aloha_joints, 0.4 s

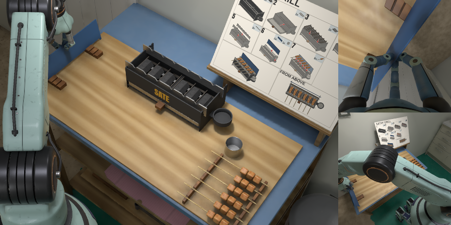R joints -40 56 64 -6 54 -45, 475 417 90, 0 0 -100, 4 100 0, 0, tips 0 -9 146, 5 4 146, -5 4 145. Torso joints 281. Base. Camera -260 -525 1242, 49 34 -80, 58 -82 0
[-0.696, 0.972, 1.122, -0.097, 0.948, -0.783, 0.00, 0.000, -0.009, 0.146, 0.005, 0.004, 0.146, -0.005, 0.004, 0.145, 0.281, 0.000, 0.000, 0.000]

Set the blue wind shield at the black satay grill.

[-0.692, 0.893, 1.141, -0.093, 1.004, -0.768, 0.27, 0.000, 0.019, 0.126, -0.028, -0.016, 0.113, 0.026, -0.016, 0.113, 0.282, 0.000, 0.000, 0.000]
